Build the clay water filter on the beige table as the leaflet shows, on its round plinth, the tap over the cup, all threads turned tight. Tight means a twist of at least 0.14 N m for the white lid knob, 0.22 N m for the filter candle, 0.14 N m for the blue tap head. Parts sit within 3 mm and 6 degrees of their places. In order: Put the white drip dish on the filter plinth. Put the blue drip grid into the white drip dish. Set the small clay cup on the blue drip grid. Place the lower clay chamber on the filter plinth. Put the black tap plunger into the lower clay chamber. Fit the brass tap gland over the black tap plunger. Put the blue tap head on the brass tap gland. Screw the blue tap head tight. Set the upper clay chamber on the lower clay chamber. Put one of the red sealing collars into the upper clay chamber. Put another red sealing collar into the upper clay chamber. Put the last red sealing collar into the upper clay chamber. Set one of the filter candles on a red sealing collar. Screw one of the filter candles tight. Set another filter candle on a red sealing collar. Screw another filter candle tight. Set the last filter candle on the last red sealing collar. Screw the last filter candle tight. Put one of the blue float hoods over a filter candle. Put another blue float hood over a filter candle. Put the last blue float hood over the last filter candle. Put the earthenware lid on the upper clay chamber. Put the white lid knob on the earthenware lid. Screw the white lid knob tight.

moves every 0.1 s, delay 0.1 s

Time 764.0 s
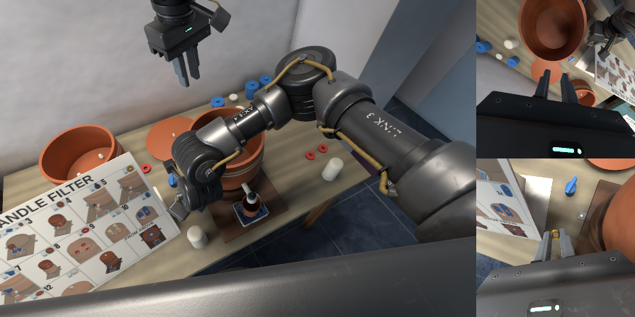C557 R464653309463590523553500585017e533568332 L476583351500600500440500420022e432500307 E493557

R550480490499491499500e538483515
R554480502499490499500e556484517
R555480512499489500500e574485514
R554482517500490500500
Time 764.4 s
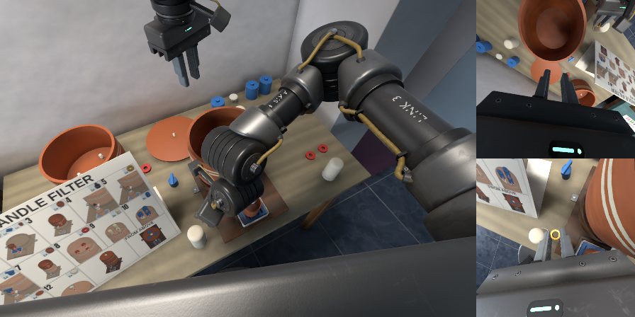C557 R483644304461590519543500590017e546561338 L476583351500600500440500420022e432500307 E493557

R553483517500491500500
R551485513500492500500
R541489510500494500500
R529493508500497500500
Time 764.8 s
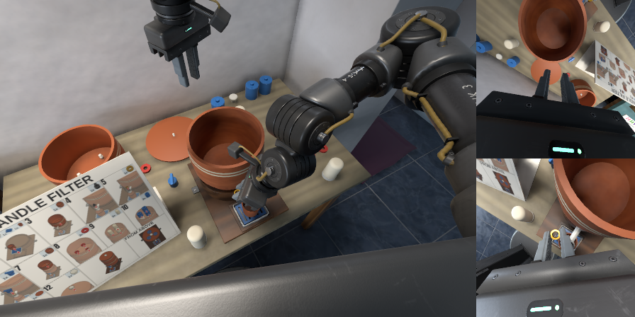C558 R504637310459590513531500595017e578557339 L476583351500600500440500420022e432500307 E493557

R514496504
hold
R500500500
hold
